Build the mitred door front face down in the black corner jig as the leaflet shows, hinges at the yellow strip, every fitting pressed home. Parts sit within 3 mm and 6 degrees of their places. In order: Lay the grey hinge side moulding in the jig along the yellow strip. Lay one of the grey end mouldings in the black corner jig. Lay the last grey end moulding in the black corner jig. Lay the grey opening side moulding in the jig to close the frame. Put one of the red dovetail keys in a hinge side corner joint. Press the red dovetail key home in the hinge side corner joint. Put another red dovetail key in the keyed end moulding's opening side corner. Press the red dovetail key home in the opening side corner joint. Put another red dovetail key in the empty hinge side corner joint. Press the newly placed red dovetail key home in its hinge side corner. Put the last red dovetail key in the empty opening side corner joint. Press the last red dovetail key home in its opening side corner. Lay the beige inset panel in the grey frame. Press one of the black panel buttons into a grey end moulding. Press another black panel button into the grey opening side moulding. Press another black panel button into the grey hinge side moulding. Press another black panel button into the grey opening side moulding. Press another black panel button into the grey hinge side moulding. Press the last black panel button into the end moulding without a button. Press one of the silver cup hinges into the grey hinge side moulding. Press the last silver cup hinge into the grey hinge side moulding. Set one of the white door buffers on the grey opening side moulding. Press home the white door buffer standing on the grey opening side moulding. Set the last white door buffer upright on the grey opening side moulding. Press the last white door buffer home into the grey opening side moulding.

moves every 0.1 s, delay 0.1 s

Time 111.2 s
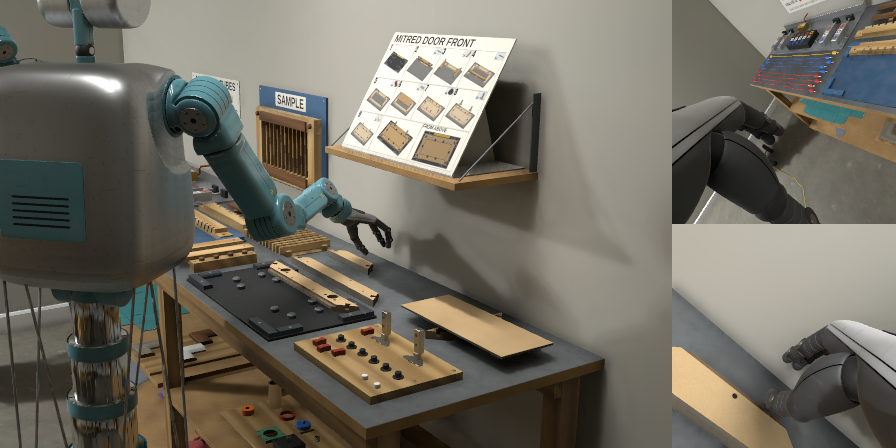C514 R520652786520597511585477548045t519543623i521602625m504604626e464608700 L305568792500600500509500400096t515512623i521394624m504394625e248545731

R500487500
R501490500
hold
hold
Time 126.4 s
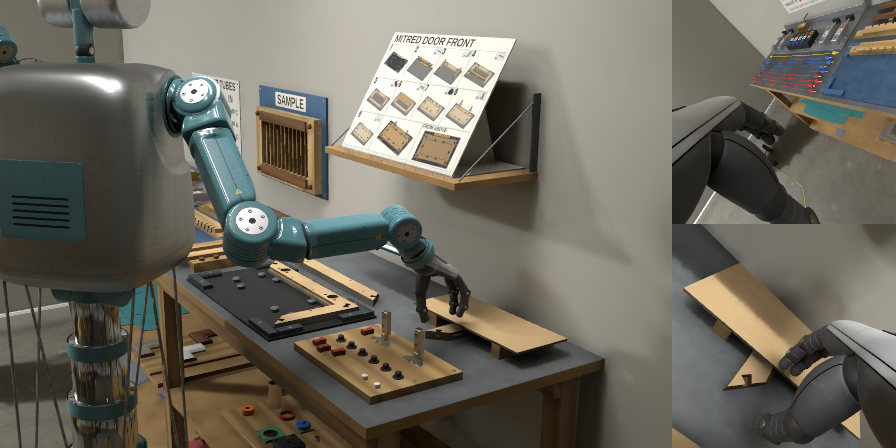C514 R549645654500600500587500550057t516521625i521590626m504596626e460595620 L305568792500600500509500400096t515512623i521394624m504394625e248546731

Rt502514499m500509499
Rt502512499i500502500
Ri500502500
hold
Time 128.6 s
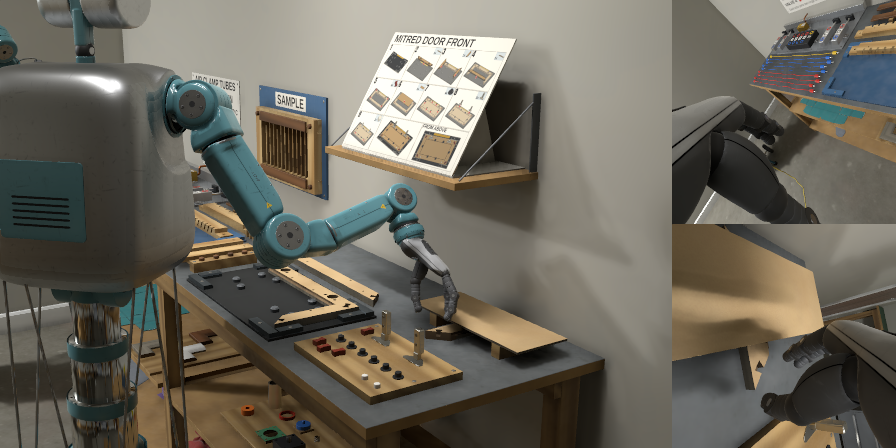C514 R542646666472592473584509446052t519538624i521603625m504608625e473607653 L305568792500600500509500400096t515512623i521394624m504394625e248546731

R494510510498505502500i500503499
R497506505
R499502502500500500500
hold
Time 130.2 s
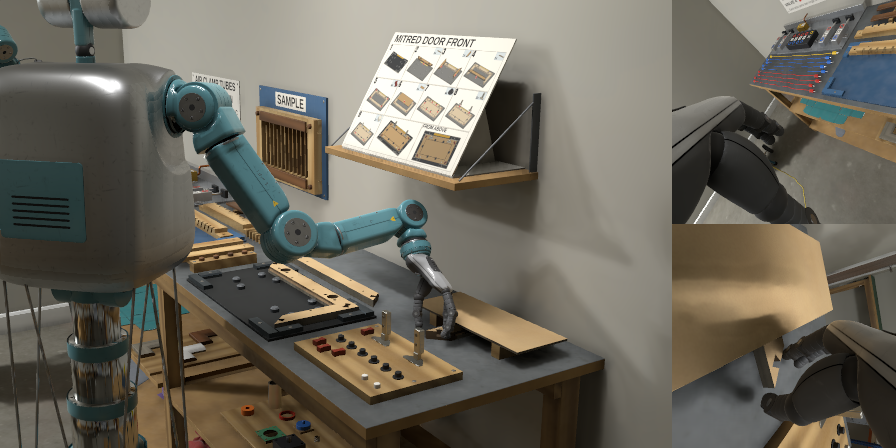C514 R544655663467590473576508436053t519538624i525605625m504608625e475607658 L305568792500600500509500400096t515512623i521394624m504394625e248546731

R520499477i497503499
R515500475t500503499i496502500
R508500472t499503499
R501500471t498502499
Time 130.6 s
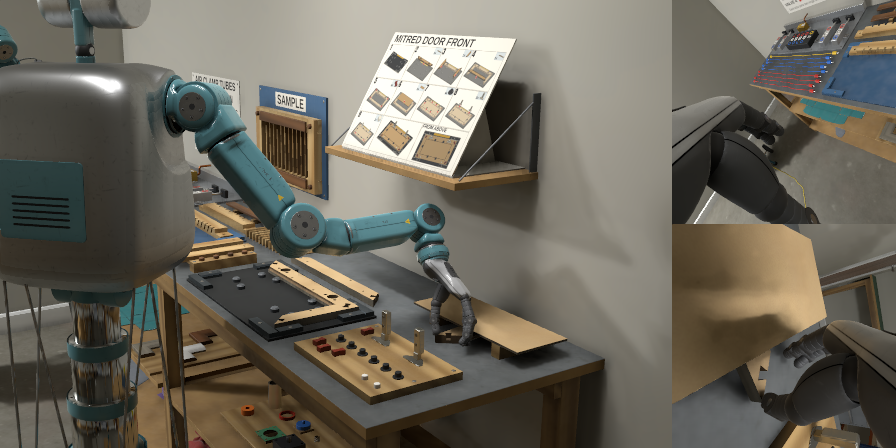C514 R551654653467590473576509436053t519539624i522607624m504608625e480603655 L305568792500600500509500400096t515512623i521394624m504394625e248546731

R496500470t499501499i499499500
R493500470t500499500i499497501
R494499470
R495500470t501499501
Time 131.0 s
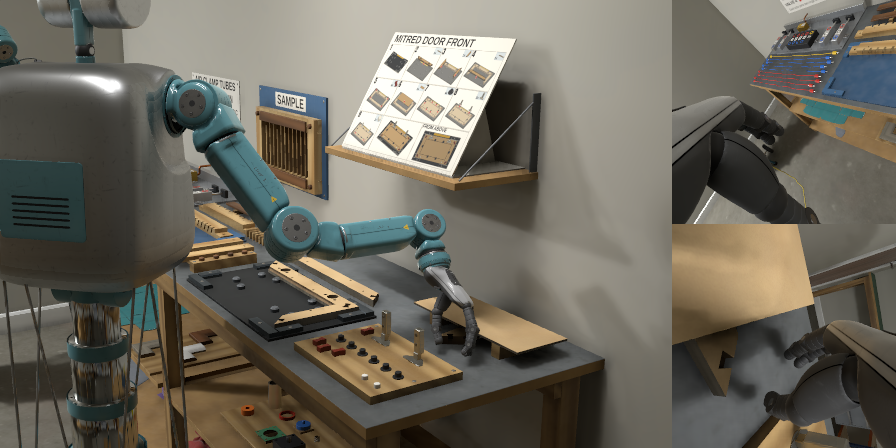C514 R549654640467590473576509436051t518541623i521605624m504608625e477603648 L305568792500600500509500400096t515512623i521394624m504394625e248546731

R498500470t501499501
R501500470
R502500470
R503500470t500499500
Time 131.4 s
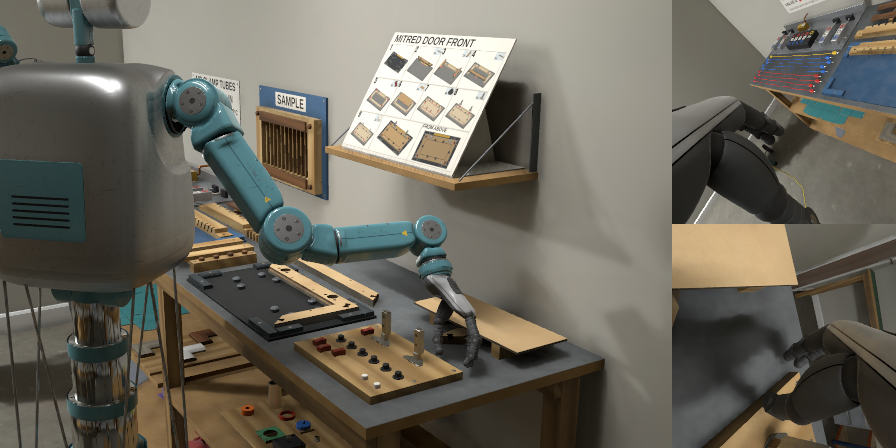C514 R549654628467590473576509436051t518539624i521604624m504608625e474602642 L305568792500600500509500400096t515512623i521394624m504394625e248546731

R503500470t499500500
R501500470
R499500470
R496500473
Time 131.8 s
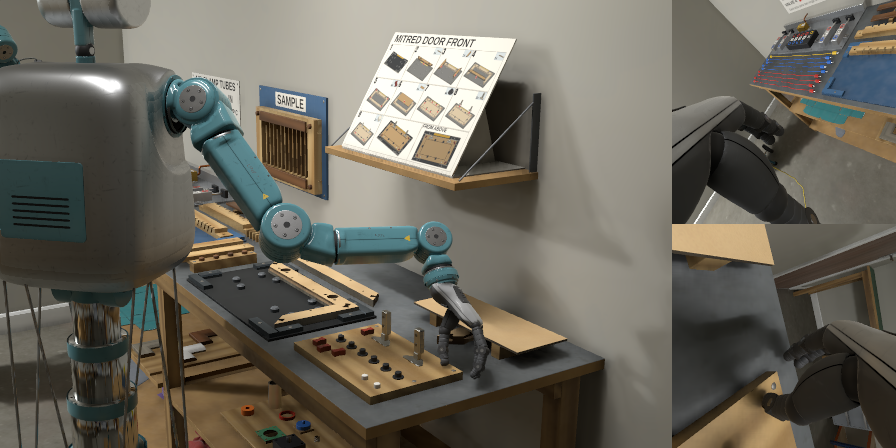C514 R550654615467590473576509436051t518539624i521604624m504608625e475599637 L305568792500600500509500400096t515512623i521394624m504394625e248546731

R495500479
R497501488
R499500495
hold
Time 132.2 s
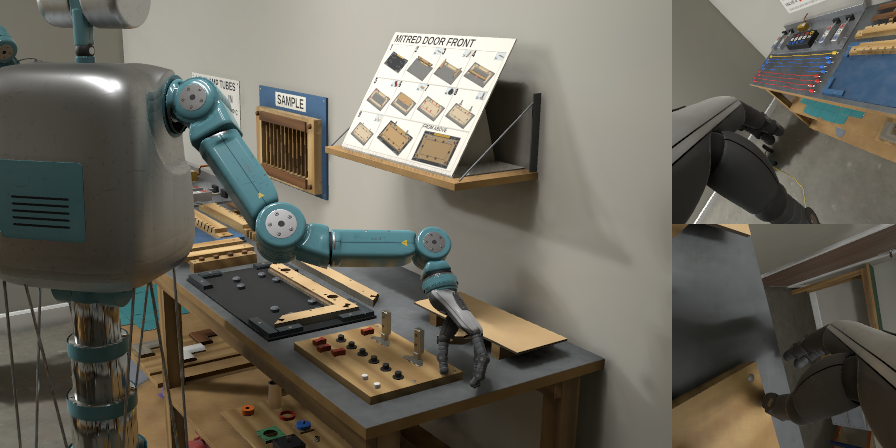C514 R548654608467590473576509436051t518539624i521604624m504608625e473598633 L305568792500600500509500400096t515512623i521394624m504394625e248546731

Rt501501499
Rt501500500
R500499501
R500496501
R500491500
R500487499
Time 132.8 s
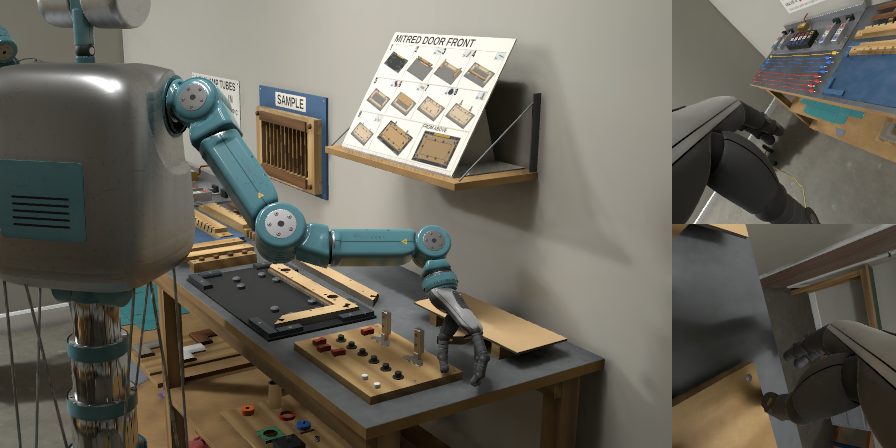C514 R548653608467590473576509436051t519539624i521604624m504608625e473598633 L305568792500600500509500400096t515512623i521394624m504394625e248546731

R500488500
hold
R500498500
R500500500
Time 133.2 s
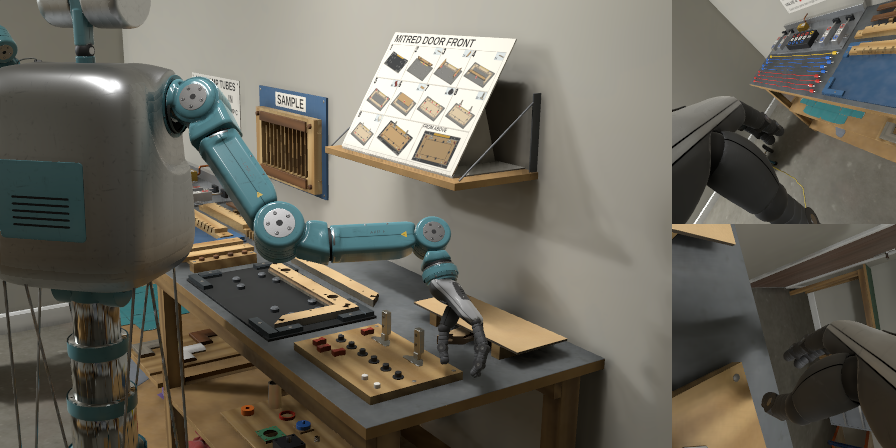C514 R548649607467590473576509436051t519539624i521604624m504608625e472597632 L305568792500600500509500400096t515512623i521394624m504394625e248546731

hold
Rt498483502i500487502m500482501
Rt497465501i500486501m500484501
Rt497461500i500494500m500491500
Rt498469499i500508499m500507499
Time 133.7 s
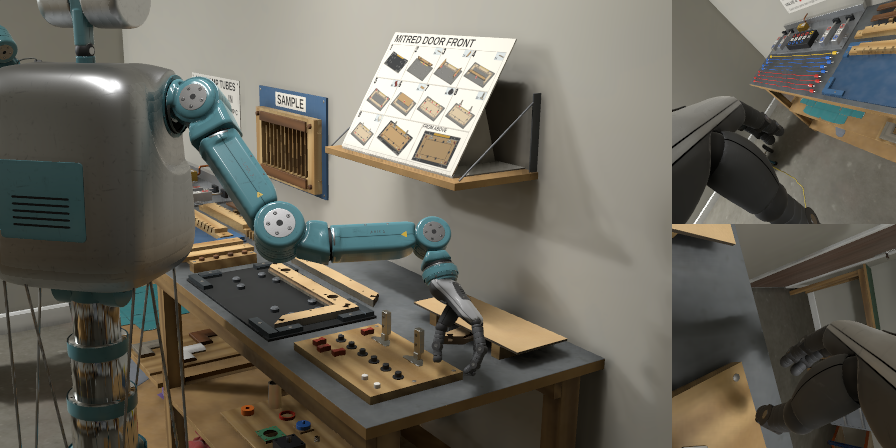C514 R548649608467590473576509436059t516519626i521592626m504593626e472597632 L305568792500600500509500400096t515512623i521394624m504394625e248546731

Rt499476498i500514499m500513500
hold
Rt500492498
Ri500501500
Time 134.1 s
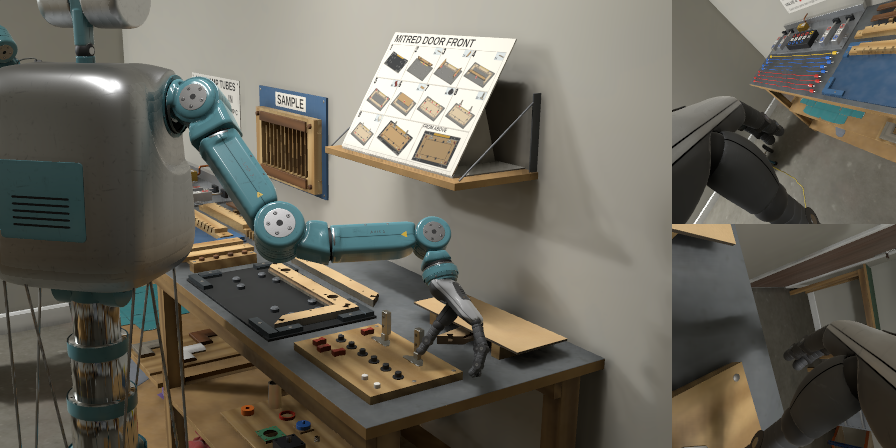C514 R548649608467590473576509436096t515490624i521605624m504605626e472597632 L305568792500600500509500400096t515512623i521394624m504394625e248546731

hold
hold
R510499510500497500500t500508502i500497501m500498500
R519499522500494500500t500514501i500492501m500492499
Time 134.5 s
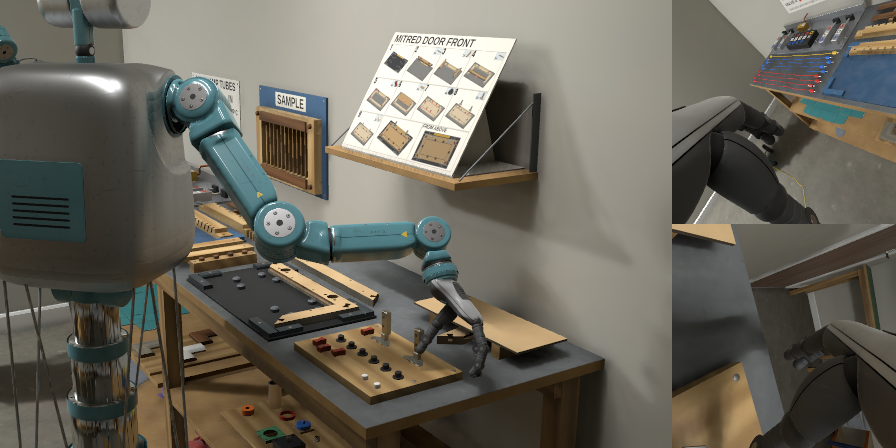C514 R548649608467590473576509436096t515488623i521605624m504606626e472597632 L305568792500600500509500400096t515512623i521394624m504394625e248546731

R524498536500490500500t500516501i500488501m500489500
R523497546500488501500t500512500i500491500m500488500e516497515
R514496555500487500500t500505500m500488500e508501513
R501497559500487500500t500505500i500494499m500490500
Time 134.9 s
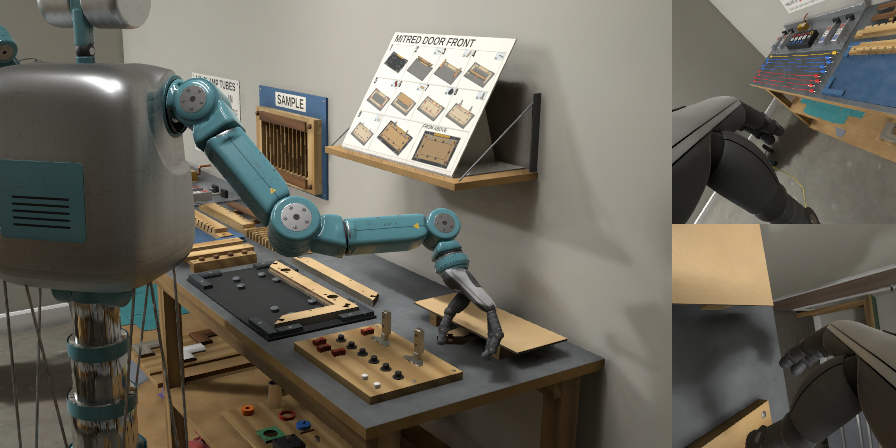C514 R558648624471590468585509448073t515505624i521592626m504594625e479596637 L305568792500600500509500400096t515512623i521394624m504394625e248546731

R489498559500487500500i500497500m500495500
R481498555501489501500i500496500m500497500
R477498548501491501500i500496500
R477500539501493501500i500497500
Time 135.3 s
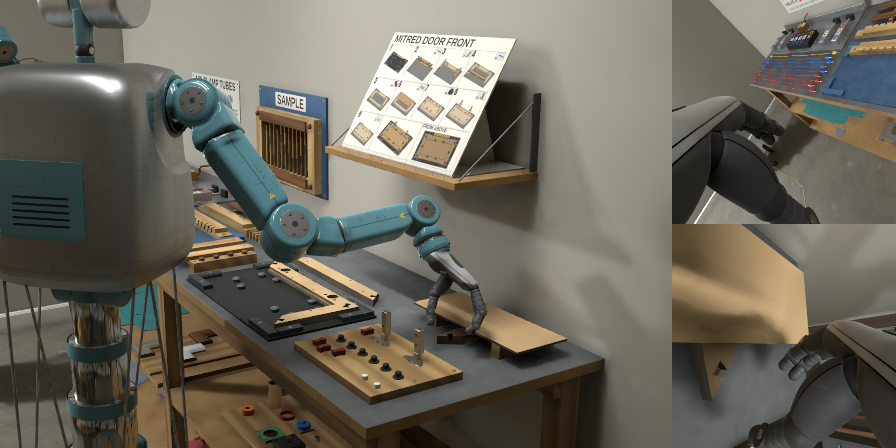C514 R553647648477590463593509464064t515508624i521588626m504586625e476601642 L305568792500600500509500400096t515512623i521394624m504394625e248546731

R483505527500495500500t500502500i500501500
R490510516t500507500i500498500m500497500
R495508507t500500501i500499500m500499500
R498504502501500501500t500498500
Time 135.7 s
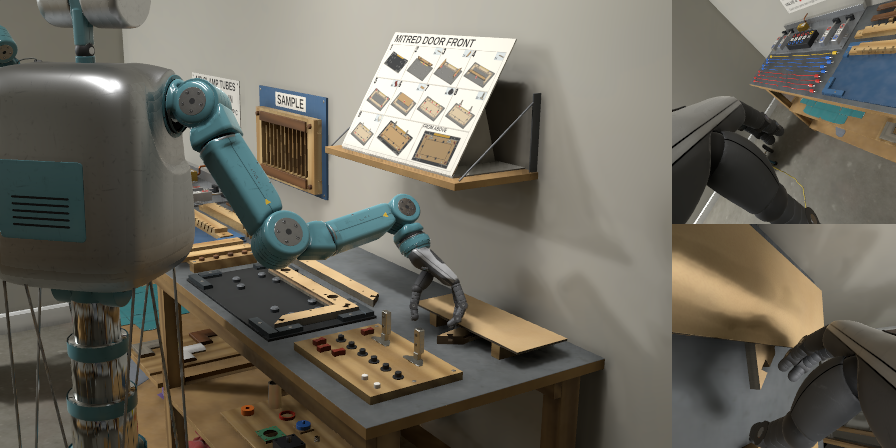C514 R547650658480590462595509470058t515512624i521586626m504584625e472604644 L305568792500600500509500400096t515512623i521394624m504394625e248546731

hold
hold
hold
R500506500
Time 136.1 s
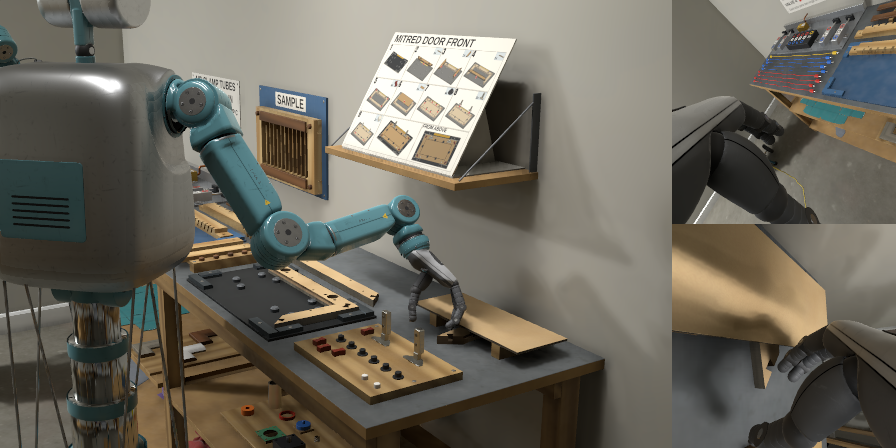C514 R547650658479590462595509470061t515509624i521585626m504584625e472605644 L305568792500600500509500400096t515512623i521394624m504394625e248545731

R500511500
R500511500500499499500
R500507499
R499504499
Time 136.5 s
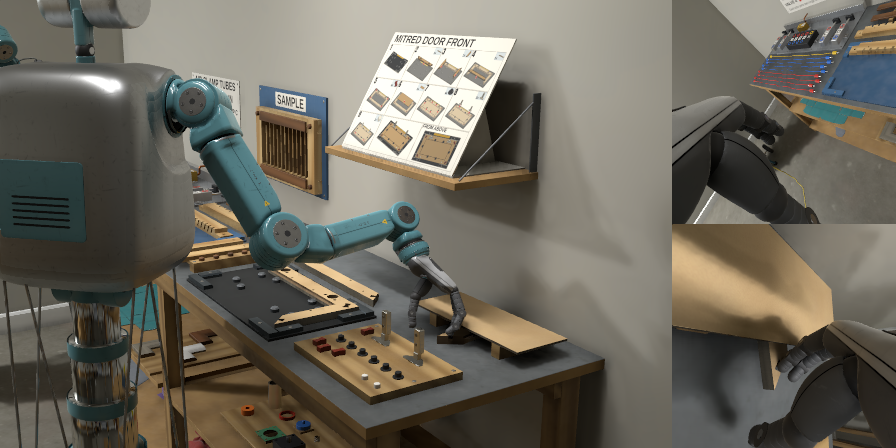C514 R547654658480590462595509470061t515508624i521585626m504584625e471605645 L305568792500600500509500400096t515512623i521394624m504394625e248545731

R497502500
R492501500i501500500
R486501499
R482501499
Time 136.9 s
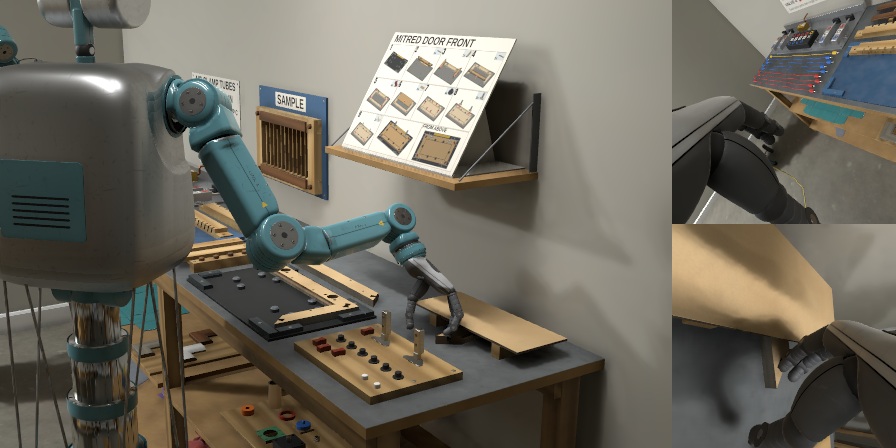C514 R545654658480590462595508471062t515508624i521586626m504584625e470606644 L305568792500600500509500400096t515512623i521394624m504394625e248545731

R481501499
R481501500i500498499
R482501502
R482501504e491502495
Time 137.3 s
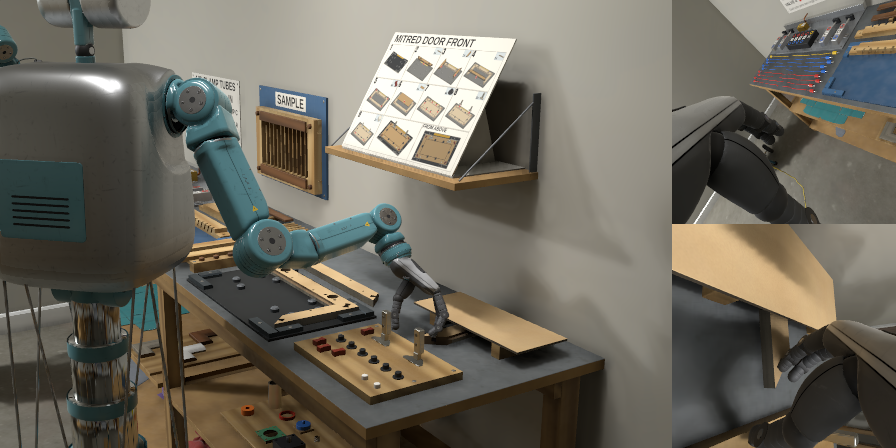C514 R537654658480591462595508471061t515508624i521585625m504584625e464608641 L305568792500600500509500400096t515512623i521394624m504394625e248546731

R482500506i500499500
R483500508
R485500509
R487501510i500499501
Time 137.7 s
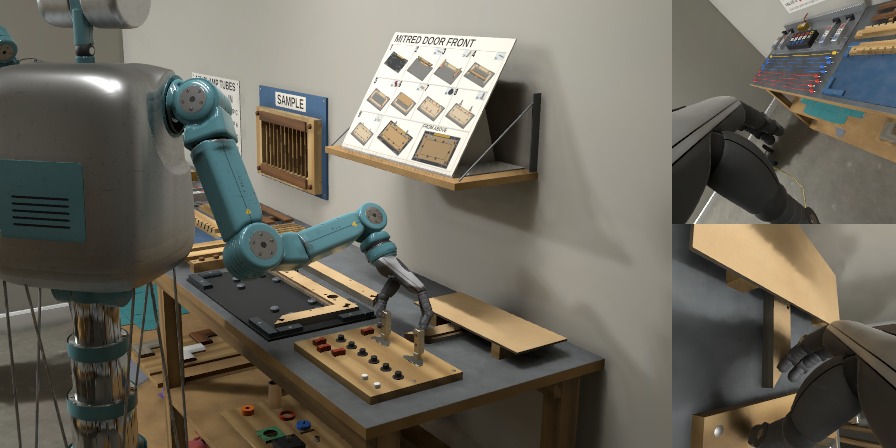C514 R530654660480590462595508471061t515508624i521584625m504584625e459609640 L305568792500600500509500400096t515512623i521394624m504394625e248546731

R489501511
R493500508
hold
hold
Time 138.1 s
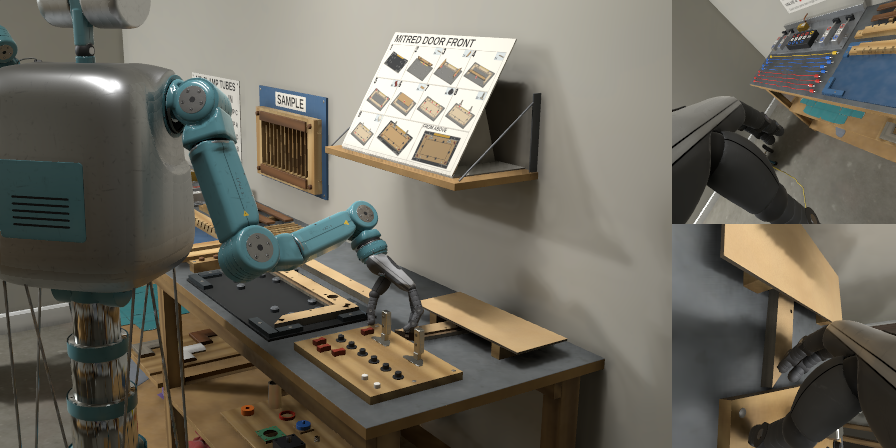C514 R526654664480590462595508471061t515508624i521584626m504584625e457610641 L305568792500600500509500400096t515512623i521394624m504394625e248546731

Ri501500500
hold
R498501503
R494501508
R491501512
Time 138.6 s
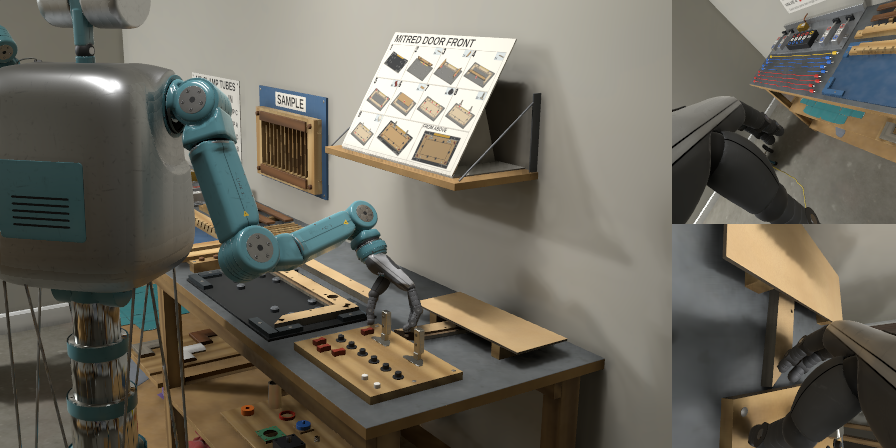C514 R525654665480590462595508470061t515508624i521585626m504584625e457611641 L305568792500600500509500400096t515512623i521394624m504394625e248546731

R491501514
R490501514500500501500i500499500
R490501514
R490501515
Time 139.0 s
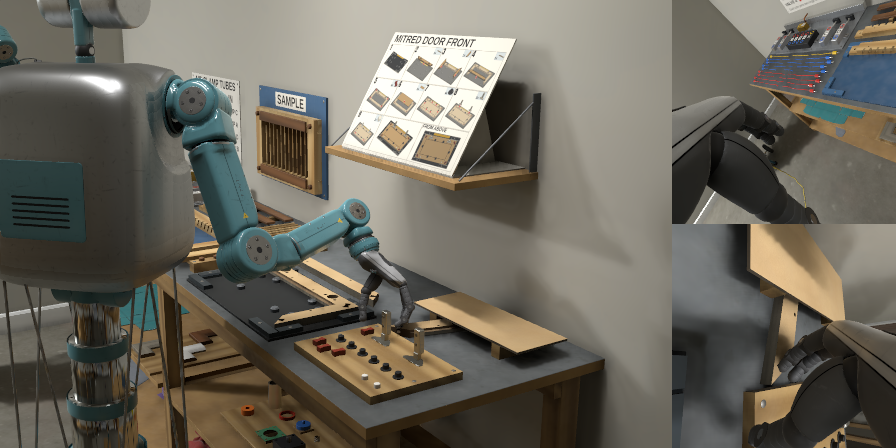C514 R522654670480590462595509470061t515508624i521585625m504584625e456612644 L305568792500600500509500400096t515512623i521394624m504394625e248546731

R490501515
R490501515
R490501514
R490501514
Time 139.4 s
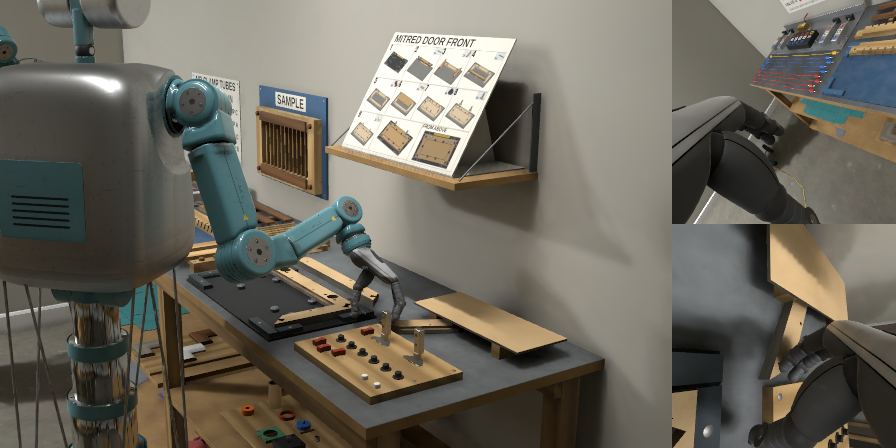C514 R518654676480590462595509470061t515508624i521585625m504584625e455614647 L305568792500600500509500400096t515512623i521394624m504394625e248546731

R490501515
R491501515
R491501514
R493501511
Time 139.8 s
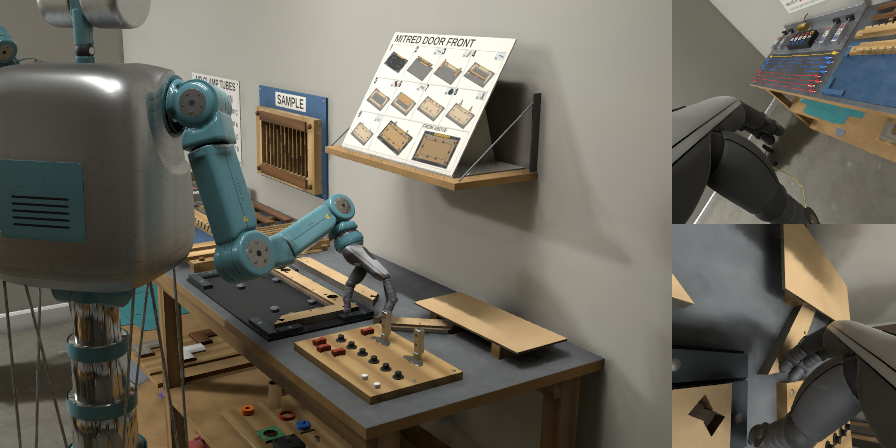C514 R514654682480590462595509470061t515508624i521585625m504584625e454615651 L305568792500600500509500400096t515512623i521394624m504394625e248546731

R496501506
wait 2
Ri502499500
hold
R500499500
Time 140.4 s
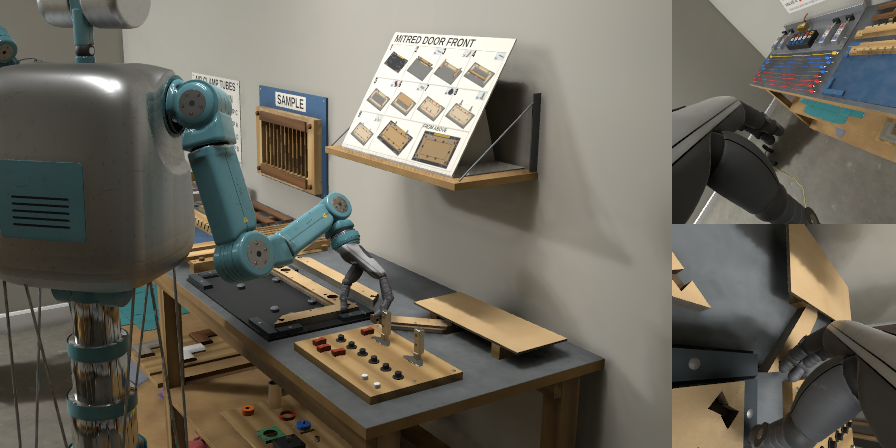C514 R512654684480590462595509470061t515508624i521585625m504584625e454615652 L305568792500600500509500400096t515512623i521394624m504394625e248546731

R501497499
R501490499i501500500e506497496
R501485499500498500500
R505487498503490500500i499501500
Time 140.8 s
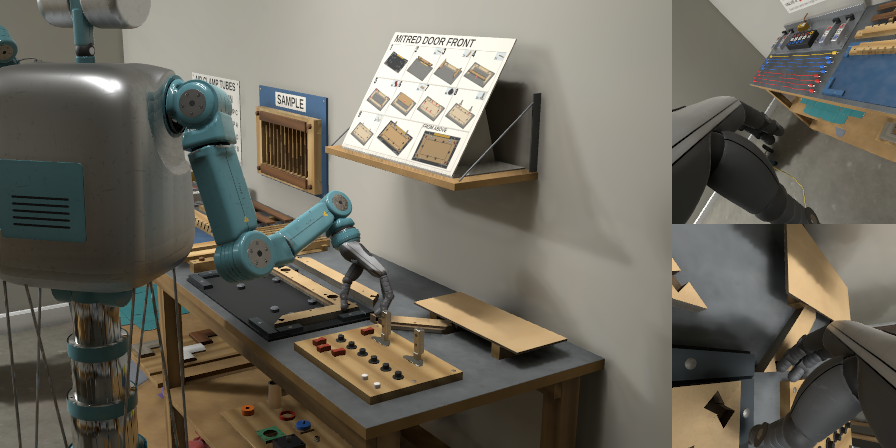C514 R513652684480590462595509470061t515508624i522584625m504584625e455615652 L305568792500600500509500400096t515512623i521394624m504394625e248546731

R509492495506482501500
R512496494508476501500
R512499494509474501500
R512500494509474501500
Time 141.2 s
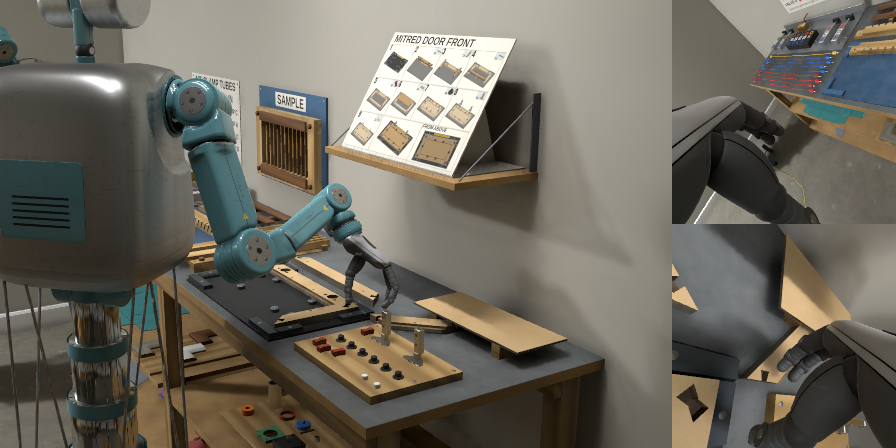C514 R516648682487593465599511493061t515508624i522585625m504584625e455612643 L305568792500600500509500400096t515512623i521394624m504394625e248546731

R512499494509475501500
R513499494509475500500
R513499493509474500500
R513500493509474501500
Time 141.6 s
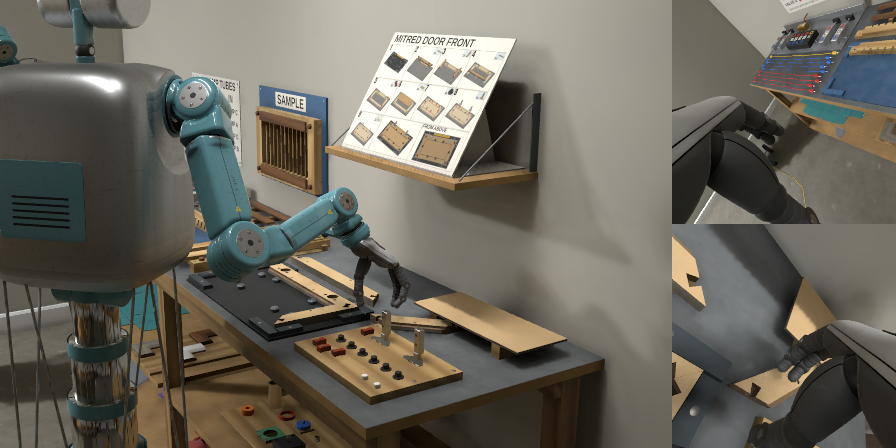C514 R522648680497596474594511531061t515508624i521585625m504584625e453605629 L305568792500600500509500400096t515512623i521394624m504394625e248546731

R513500493509474501500
R513500493510474501500
R513500493510474501500
R514500493509475501500
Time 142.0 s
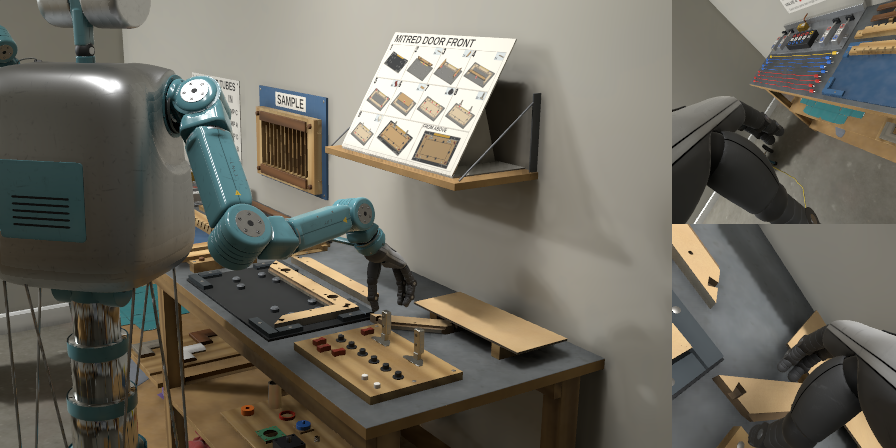C514 R527648678503599487575506566061t515508624i521585625m504584625e456594618 L305568792500600500509500400096t515512623i521394624m504394625e248546731

R515500492509475501500e517482494
R514500492509475501500e515494503
R513501494509475501500
R511505496507479500500
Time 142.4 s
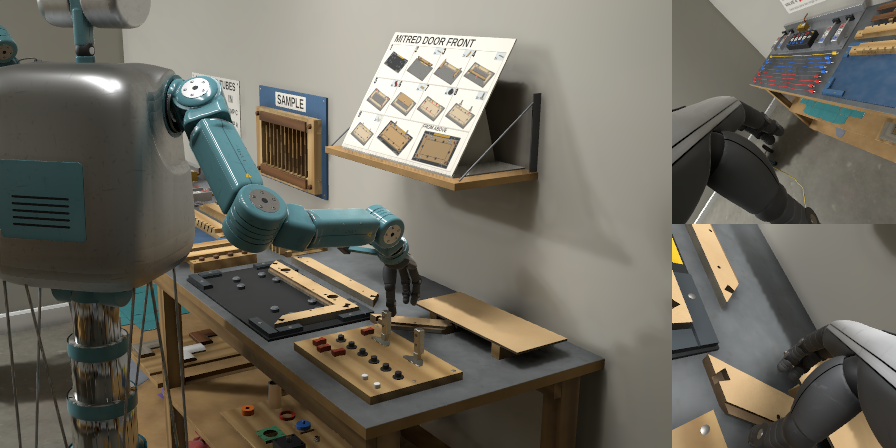C514 R533648675504600501547497588061t515508624i521585625m504584625e464586614 L305568792500600500509500400096t515512623i521394624m504394625e248545731

R509509497505485500500
R504508499503492500500
hold
R499500500500499500500
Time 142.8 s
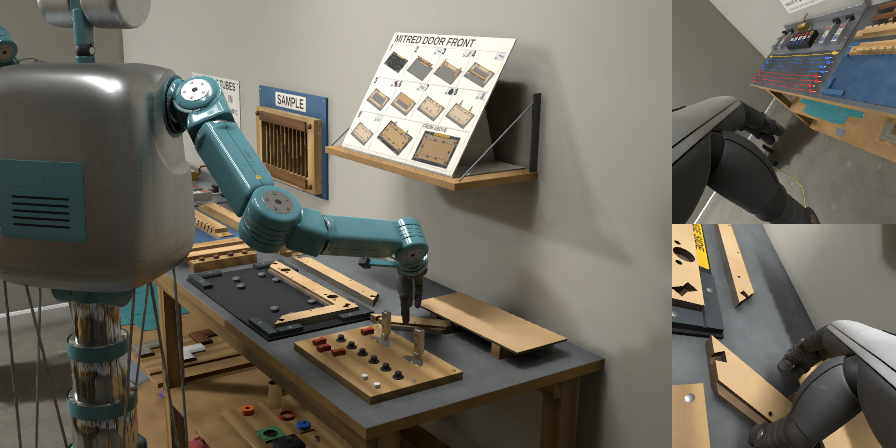C514 R537651674503599510525490596061t515508624i521585625m504584625e469588619 L305568792500600500509500400096t515512623i521394624m504394625e248546731

hold
hold
R500503500500501500500
R499506500
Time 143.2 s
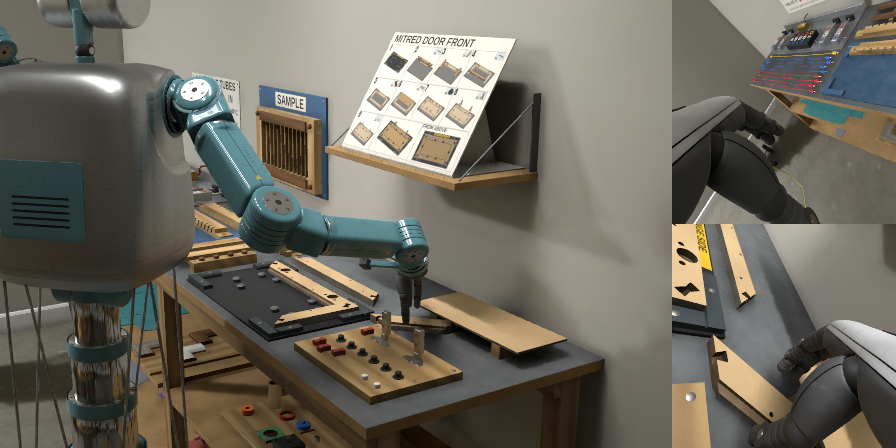C514 R537651674503599510524490596061t515508624i521585625m504584625e469588619 L305568792500600500509500400096t515512623i521394624m504394625e248546731

R499511500
R500514501
R500514501
R500510500
